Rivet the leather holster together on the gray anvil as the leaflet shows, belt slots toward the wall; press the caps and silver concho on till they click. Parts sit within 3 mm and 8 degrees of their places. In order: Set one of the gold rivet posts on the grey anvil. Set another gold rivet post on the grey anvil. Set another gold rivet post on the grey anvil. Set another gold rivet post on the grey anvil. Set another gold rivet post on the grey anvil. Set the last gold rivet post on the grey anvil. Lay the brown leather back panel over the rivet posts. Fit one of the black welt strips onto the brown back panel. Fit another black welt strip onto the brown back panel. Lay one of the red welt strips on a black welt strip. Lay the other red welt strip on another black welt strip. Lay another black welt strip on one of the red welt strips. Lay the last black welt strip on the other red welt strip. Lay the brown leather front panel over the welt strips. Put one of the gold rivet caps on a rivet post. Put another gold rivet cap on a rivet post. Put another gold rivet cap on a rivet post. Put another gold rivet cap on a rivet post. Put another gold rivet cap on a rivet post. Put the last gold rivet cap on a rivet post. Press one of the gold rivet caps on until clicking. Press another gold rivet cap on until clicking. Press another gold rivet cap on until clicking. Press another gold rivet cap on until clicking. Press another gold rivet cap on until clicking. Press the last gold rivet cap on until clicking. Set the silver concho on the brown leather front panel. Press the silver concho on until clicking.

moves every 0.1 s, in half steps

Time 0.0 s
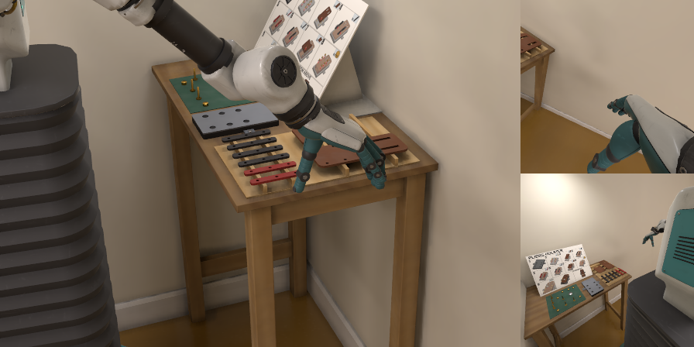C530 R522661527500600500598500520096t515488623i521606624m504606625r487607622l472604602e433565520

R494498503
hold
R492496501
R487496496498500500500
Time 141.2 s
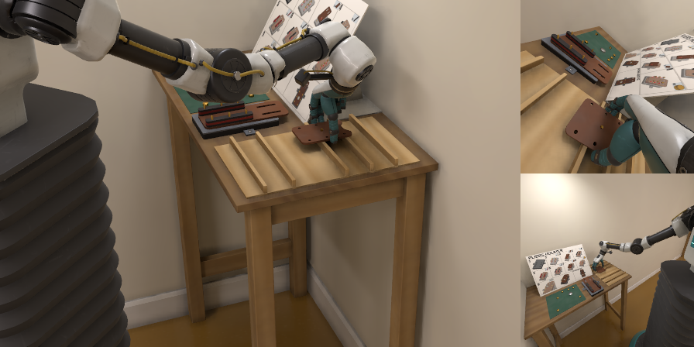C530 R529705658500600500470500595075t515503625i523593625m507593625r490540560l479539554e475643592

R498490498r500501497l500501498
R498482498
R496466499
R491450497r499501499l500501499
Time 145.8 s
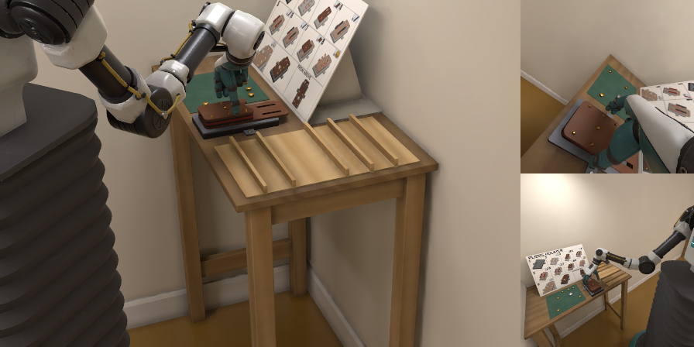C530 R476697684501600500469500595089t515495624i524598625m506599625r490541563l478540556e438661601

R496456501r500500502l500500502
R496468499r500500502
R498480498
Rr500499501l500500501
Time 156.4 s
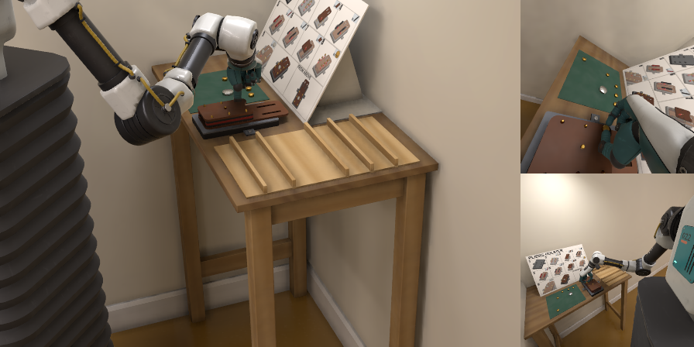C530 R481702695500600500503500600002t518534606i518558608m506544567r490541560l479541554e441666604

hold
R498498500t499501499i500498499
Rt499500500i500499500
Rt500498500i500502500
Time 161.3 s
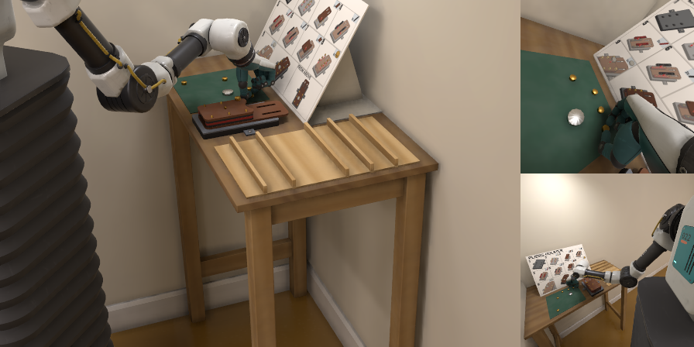C530 R489713721500600500553500585002t518533606i519557607m506543572r490540564l479539557e427667638

R498490498m500500497r500500497l500500498
R498480498m500500497l500501498
R498466500m500500497r500501498
R498452498500498500500
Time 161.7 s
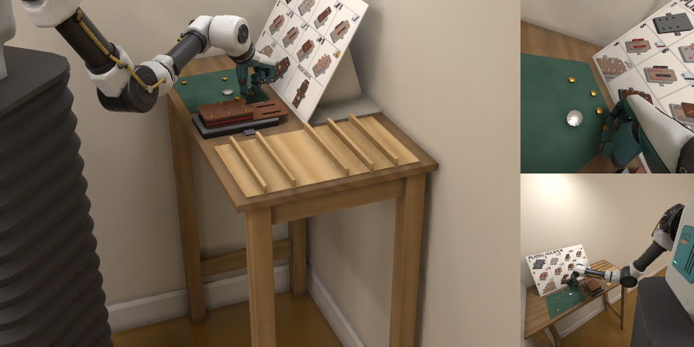C530 R489710721500600500553500585002t517534606i518557609m506543568r490540561l479540555e427667637

R494436491500492500500i501497498m500501498r500501498l500501499
R489430482500486500500
R475448460500476500500
R463474438500468502500
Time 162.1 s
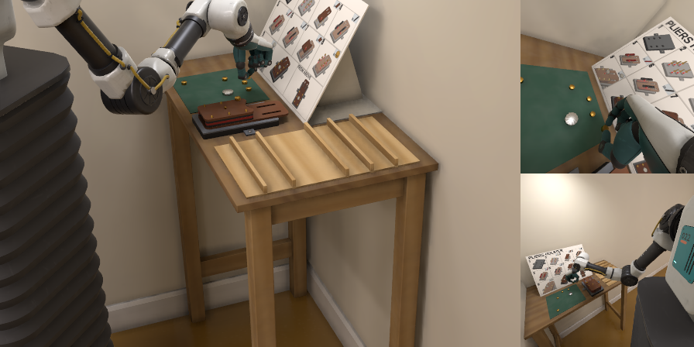C530 R487698717501600500545500589002t517534606i519557608m506544566r490541559l478541554e430668633

R456490424500464502500
R454494423500464500500
R454496425500464500500
R455498429498464502500
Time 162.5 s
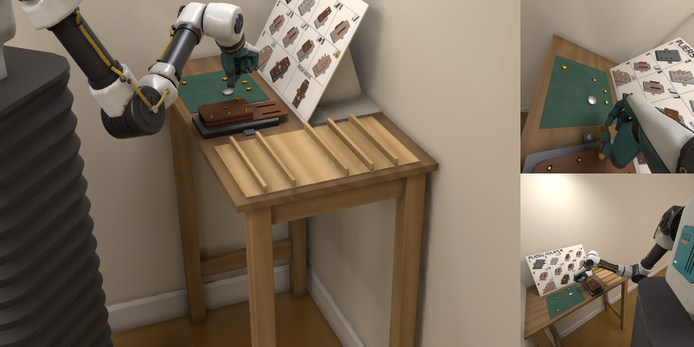C530 R479697702501600500522499597002t517534606i519557608m506544566r490541559l478541554e433670614

R461502438498468502500
R469506451500474502500
R480510469500484502500
R489512484
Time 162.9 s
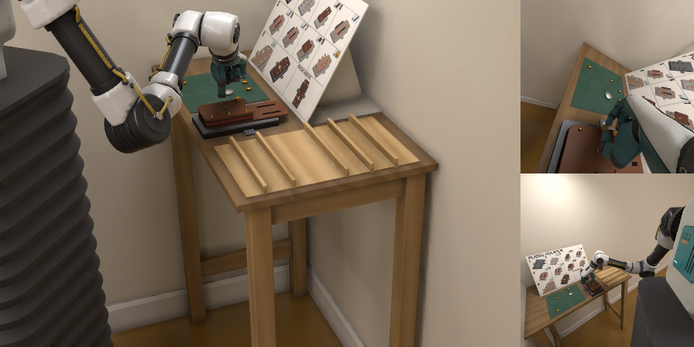C530 R472699692500600500505500600002t517534606i519557608m506544566r490541559l478541554e436668600

R495510495
hold
R498498502
hold
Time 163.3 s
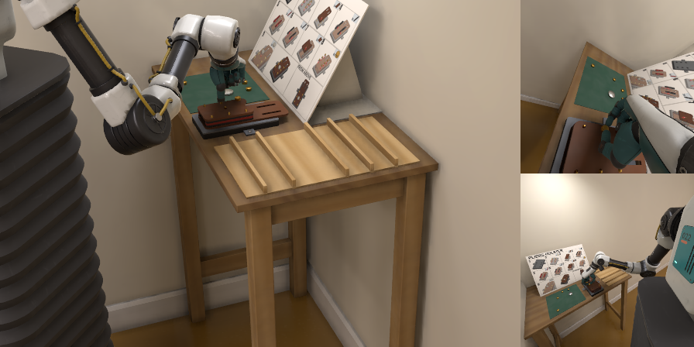C530 R472700691500600500504500600002t517534606i519557608m506544566r490541559l478541554e436668599

hold
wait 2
R498498502
hold
hold
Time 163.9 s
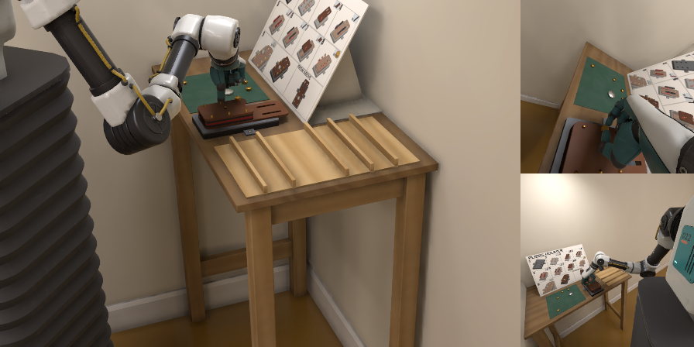C530 R472700691500600500504500600002t517534606i519557608m506544566r490541559l478541554e436668599

hold
R498500502
R498502502
R500504502t501503499r500501500
R498504500
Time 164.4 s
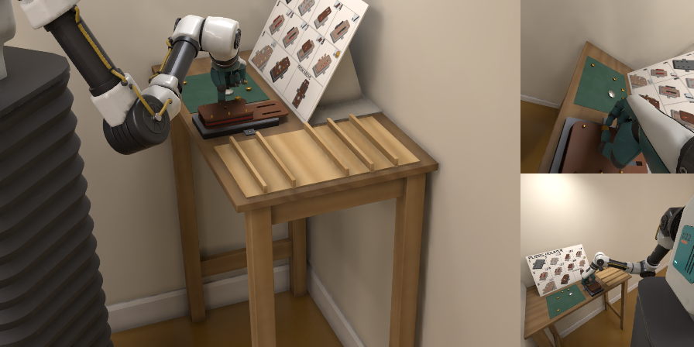C530 R472701692500600500504500600002t518534607i519557608m506544566r490542559l478541554e436669599

R498504500
R498504500
hold
hold
hold
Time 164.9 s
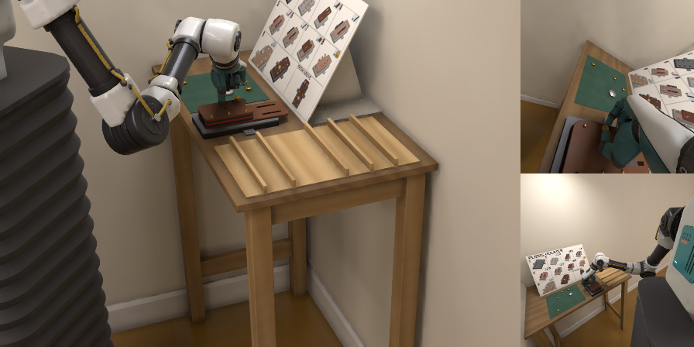C530 R472702692500600500504500600002t518534607i519557608m506544566r490542559l478541554e435669600

R498498500t501501499i500499499
Rt500500499i500499500
Rt500498500i500502500
Rt500495500i500505500
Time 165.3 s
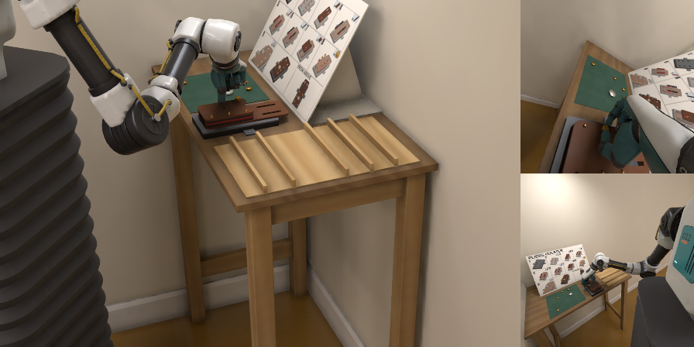C530 R472702692500600500504500600004t518532606i519558608m506544566r490542559l478541554e435669600

Rt500495502
Rt500499500i499505500m500499503r500500502l500500502
R498488502m500499505r500498503l500499504
R499478506500502500500m500500506r500498504
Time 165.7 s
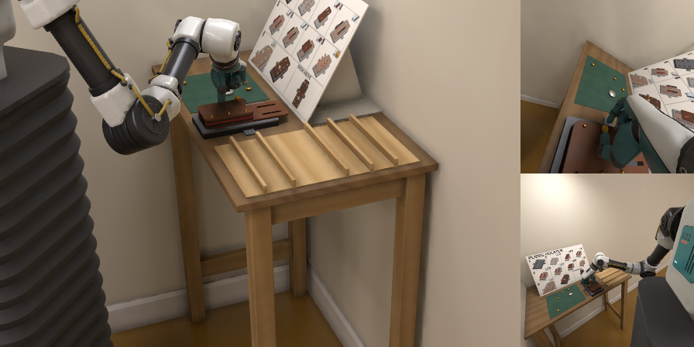C530 R472701692500600500504500600008t518530607i518564608m506543570r490541562l478540557e435669600

R506472525500506500500m500500505r500498503l501499503
R517474548500510500500r500500502
R528484576500514498500r500500502
R533492594500516498500l500500501
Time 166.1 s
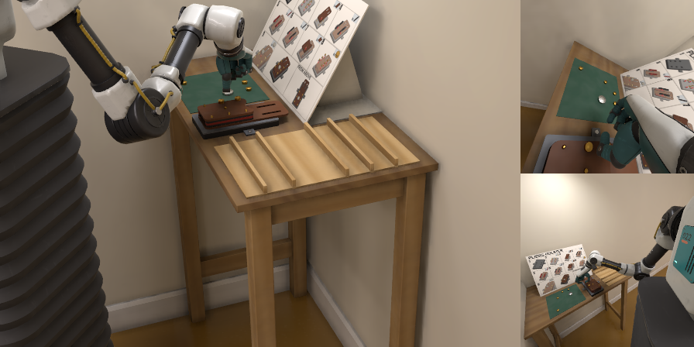C530 R477698702500600500512500599008t518530606i518564608m506543574r490540565l479539559e435670611

R534496604500516500500r500500502
R536496603500518500500
R538500601500518498500
R535508593500518498500
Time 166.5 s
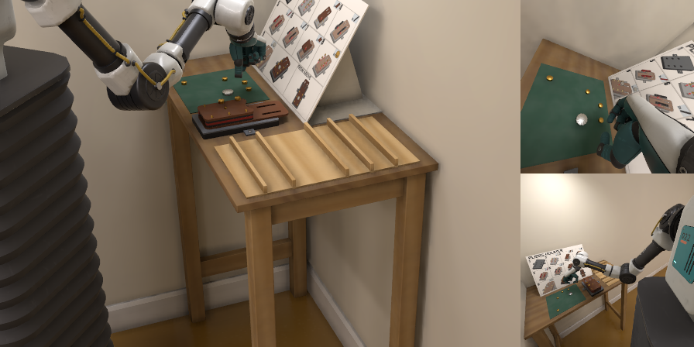C530 R485698723499600499523501597008t518530606i518564608m506543574r490540566l479539560e433665635

R524526569502514498500
R512542536502510498500
R504544511
R500530502
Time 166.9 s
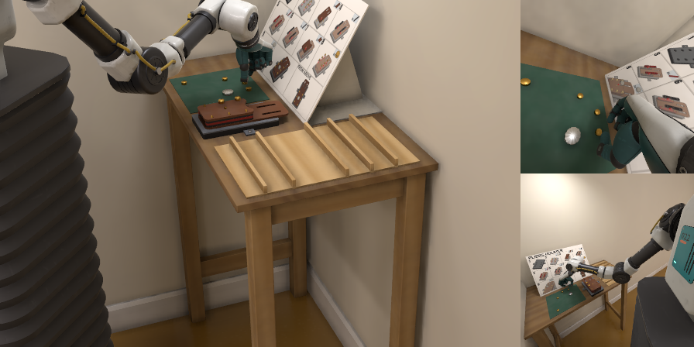C530 R488706730499600500529501596008t518530606i518564608m506543574r490540566l479539560e432661646

R498514498
hold
R498498498
hold
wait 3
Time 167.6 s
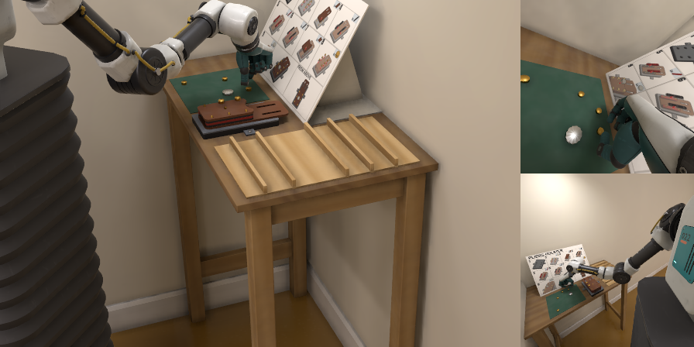C530 R488707730500600500529500596008t518530606i518564608m506543574r490540566l479539560e431661646

R497496496
hold
hold
hold
R498508500
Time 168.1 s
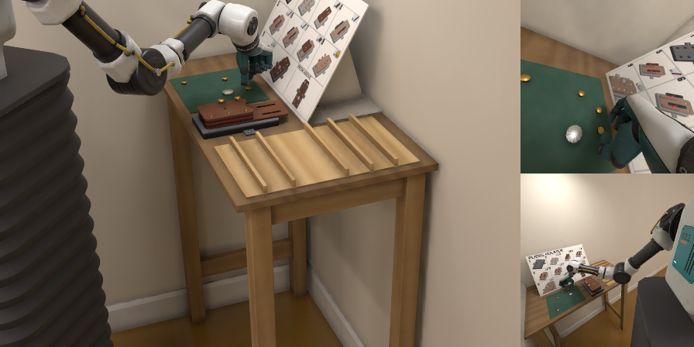C530 R488707730500600500529500596008t518530606i518564608m506543574r490540566l479539560e431661645

R498520500
R498524500
R498516500
R498508500
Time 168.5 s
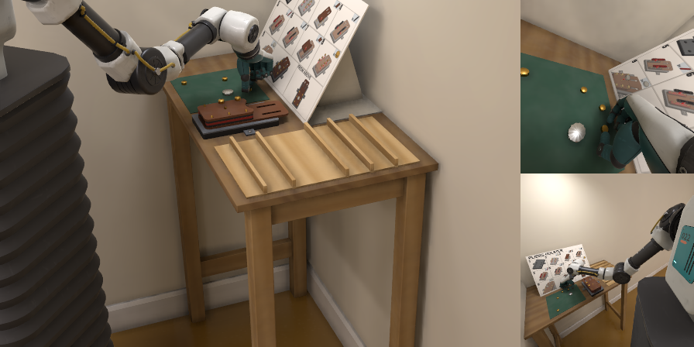C530 R488712730500600500529500596008t518530606i518564608m506543574r490540566l479539560e431661646

hold
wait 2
Rt499505500i500495500
R498498498
Rt500504500i501495500
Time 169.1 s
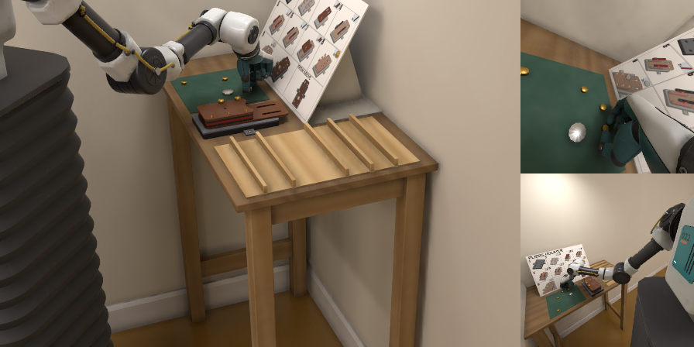C530 R488712730500600500529500596003t517534606i518561608m506543574r490540566l479539560e431661646

Ri501495500
Rt500497499i500499499
Rt500500499i500497498m500500498r500501498l500500498
Rm500500497r500500497
